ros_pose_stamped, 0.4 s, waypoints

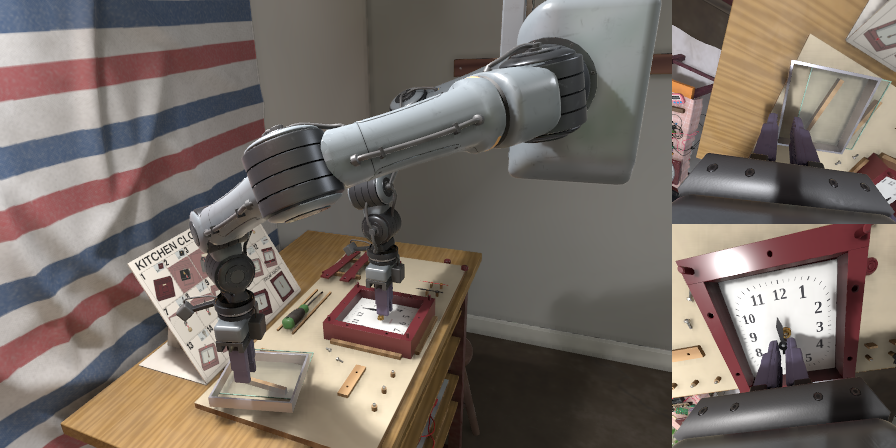R 353 7 73, -1 0 -100, -1 -100 0, 12. L 493 361 116, 0 1 -100, 27 -96 -1, 20. Base. Camera -9 960 697, 41 -83 -37, -90 -42 -6
right_pose: {position: {x: 0.3529, y: 0.0072, z: 0.0726}, orientation: {x: -1.000, y: 0.005, z: 0.004, w: 0.002}}
right_gripper: {position: 0.0116}
left_pose: {position: {x: 0.4927, y: 0.3611, z: 0.1162}, orientation: {x: -0.991, y: -0.134, z: -0.001, w: 0.003}}
left_gripper: {position: 0.0203}
base: {forward: 0.0000, left: 0.0000, turn_left: 0.000}

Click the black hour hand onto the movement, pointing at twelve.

right_pose: {position: {x: 0.3566, y: 0.0040, z: 0.0716}, orientation: {x: -1.000, y: 0.005, z: 0.003, w: 0.002}}
right_gripper: {position: 0.0003}
left_pose: {position: {x: 0.4926, y: 0.3611, z: 0.1161}, orientation: {x: -0.991, y: -0.134, z: 0.000, w: 0.003}}
base: {forward: -0.0009, left: 0.0003, turn_left: 0.000}
